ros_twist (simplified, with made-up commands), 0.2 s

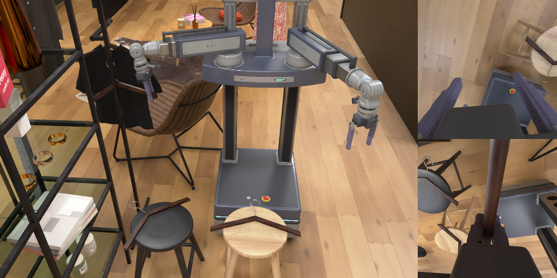R 207 -532 894, 6 20 -98, -96 29 0, 11. L 532 365 889, 0 0 -100, 37 -93 0, 80. Camera 1780 -72 1765, -81 -10 -57, -10 99 -3

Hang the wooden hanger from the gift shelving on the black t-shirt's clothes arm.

right_twist: {linear: {x: -0.129, y: -0.137, z: -0.005}, angular: {x: -0.15, y: 0.02, z: 0.45}}
right_gripper: {position: 0.000}
left_twist: {linear: {x: 0.000, y: 0.000, z: 0.000}, angular: {x: 0.00, y: 0.00, z: 0.00}}
left_gripper: {position: 0.080}
